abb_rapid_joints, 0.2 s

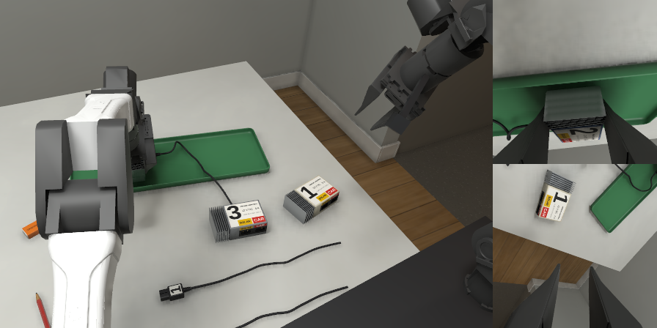R joints -4 -20 122 47 87 61, 352 -271 240, 52 2 -85, 76 44 48, 34. L joints 22 67 47 33 94 6, 623 74 27, 52 -15 -84, 27 96 0, 60. Camera -41 231 667, 61 -41 -68, -50 -86 7
T_ROB_R: MoveAbsJ [-3.6,-19.9,121.5,47.2,87.0,61.0], vmax, fine, tool0;
T_ROB_R: g_MoveTo 34.0;
T_ROB_L: MoveAbsJ [22.4,67.4,46.7,33.4,93.5,5.8], vmax, fine, tool0;
T_ROB_L: g_MoveTo 59.6;

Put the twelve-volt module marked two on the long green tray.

T_ROB_L: MoveAbsJ [22.4,67.4,47.9,31.3,93.5,5.6], vmax, fine, tool0;
T_ROB_L: g_MoveTo 74.6;
